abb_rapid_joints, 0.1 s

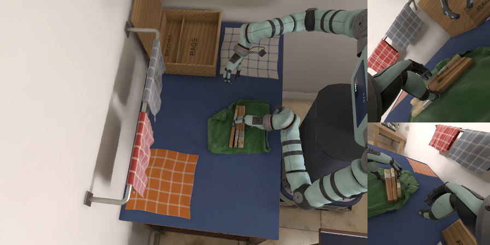R joints 33 42 -20 99 93 -72 12, 514 -162 90, -7 34 -94, 75 64 17, 20, tips 13 23 105, 18 56 105, 4 56 105. L joints 38 22 -65 109 3 -100 110, 466 17 30, 47 0 -88, -88 0 -47, 41, tips 13 -13 105, 18 -66 106, 3 -66 106. Torso joints 237. Base. Camera 519 560 1364, 13 -37 -92, -99 -12 -9
T_ROB_R: MoveAbsJ [32.6,42.4,-19.5,99.3,93.3,-72.1,12.5], vmax, fine, tool0;
T_ROB_R: g_MoveTo 20.0;
T_ROB_R: Set_thumb [12.7,23.0,104.7];
T_ROB_R: Set_index [17.9,55.6,105.2];
T_ROB_R: Set_middle [3.7,55.7,105.2];
T_ROB_L: MoveAbsJ [37.7,22.4,-65.4,108.7,3.3,-100.4,109.9], vmax, fine, tool0;
T_ROB_L: g_MoveTo 40.8;
T_ROB_L: Set_thumb [12.7,-12.9,105.1];
T_ROB_L: Set_index [18.2,-66.3,105.5];
T_ROB_L: Set_middle [3.4,-66.4,105.5];
Set_torso [236.7];
Set_base [0.0,0.0,0.0];

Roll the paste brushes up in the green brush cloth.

T_ROB_R: g_MoveTo 28.1;
T_ROB_R: Set_thumb [12.7,18.8,104.7];
T_ROB_R: Set_index [17.9,59.6,105.2];
T_ROB_R: Set_middle [3.7,59.7,105.1];
T_ROB_L: MoveAbsJ [37.4,22.4,-64.8,109.9,3.7,-101.4,109.3], vmax, fine, tool0;
T_ROB_L: g_MoveTo 26.2;
T_ROB_L: Set_thumb [13.7,-24.9,103.1];
T_ROB_L: Set_index [17.1,-59.3,104.5];
T_ROB_L: Set_middle [3.4,-62.4,104.5];
Set_base [0.0,0.1,0.0];
